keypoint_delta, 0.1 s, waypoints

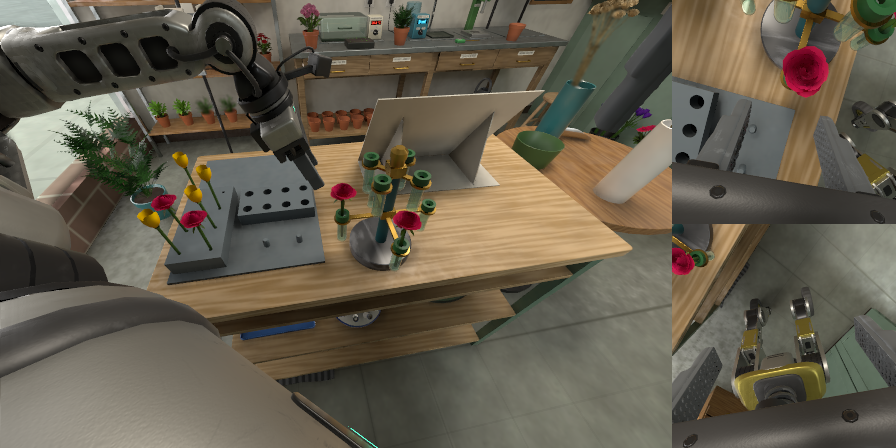R 227 61 122, 0 100 0, 87 0 -50, 110. L -40 249 350, 38 92 10, 23 1 -97, 53. Base. Head 30 48. Camera 484, 0 74 67, 100 0 0

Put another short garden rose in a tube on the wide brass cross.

R500500500 L433507496498504520466504509 B500500500 E498500
